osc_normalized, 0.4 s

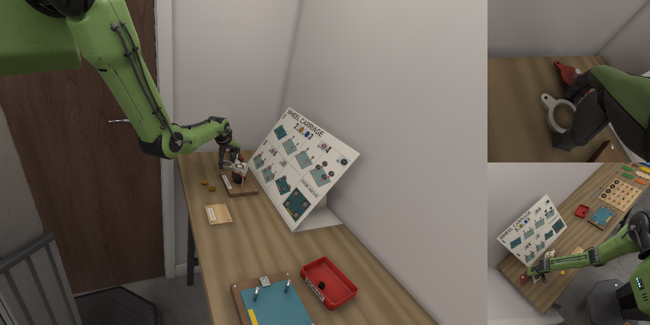R 580 -237 15, 0 0 -100, 98 -20 0, 66, tips 15 6 125, 24 87 126, 6 87 125, -10 40 66. Base. Camera -287 -607 533, 83 28 -47, 38 -92 12

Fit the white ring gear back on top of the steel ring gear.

[0.000, 0.000, 0.000, 0.000, 0.000, 0.000, -0.09, 0.001, 0.036, 0.000, 0.000, -0.035, 0.000, 0.000, -0.039, -0.001, 0.000, 0.000, 0.000, 0.000, 0.000, 0.000]
